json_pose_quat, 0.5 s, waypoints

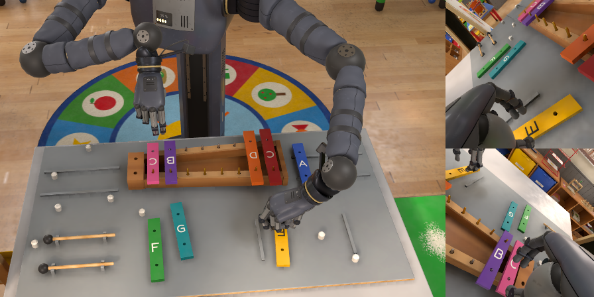R 421 60 141, 1 1 -100, 94 34 1, 35, tips 15 22 124, 24 72 125, 7 71 125, -10 41 66, -21 39 59. L 580 424 52, 0 1 -100, -27 96 1, 35, tips 16 -22 124, 23 -72 126, 6 -72 125, -10 -40 66, -21 -39 60. Camera 1389 499 1104, -68 -19 -71, -28 96 1
{"right": {"position": [0.421, 0.060, 0.141], "rotation": [0.001, 0.574, 0.819, 0.004], "gripper": 0.035, "thumb": [0.015, 0.022, 0.124], "index": [0.024, 0.072, 0.125], "middle": [0.007, 0.071, 0.125], "ring": [-0.010, 0.041, 0.066], "little": [-0.021, 0.039, 0.059]}, "left": {"position": [0.580, 0.424, 0.052], "rotation": [0.001, -0.134, 0.991, 0.005], "gripper": 0.035, "thumb": [0.016, -0.022, 0.124], "index": [0.023, -0.072, 0.126], "middle": [0.006, -0.072, 0.125], "ring": [-0.010, -0.040, 0.066], "little": [-0.021, -0.039, 0.060]}}

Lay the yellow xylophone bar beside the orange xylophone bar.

{"right": {"position": [0.421, 0.060, 0.140], "rotation": [0.001, 0.573, 0.820, 0.003], "little": [-0.022, 0.039, 0.058]}, "left": {"position": [0.579, 0.424, 0.022], "gripper": 0.034, "thumb": [0.015, -0.022, 0.124], "middle": [0.006, -0.071, 0.125], "ring": [-0.010, -0.040, 0.065], "little": [-0.021, -0.039, 0.059]}}
